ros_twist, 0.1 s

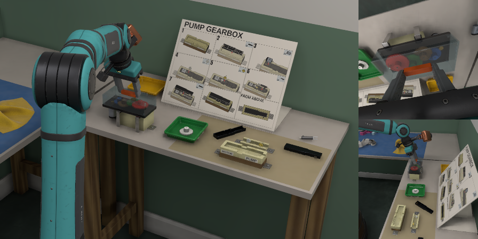R 743 336 116, 35 4 -93, -12 99 0, 55. Camera -618 -743 986, 73 47 -49, 56 -83 3

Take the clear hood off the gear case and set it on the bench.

twist: {linear: {x: -0.003, y: 0.000, z: 0.103}, angular: {x: 0.00, y: 0.00, z: 0.00}}
gripper: {position: 0.045}
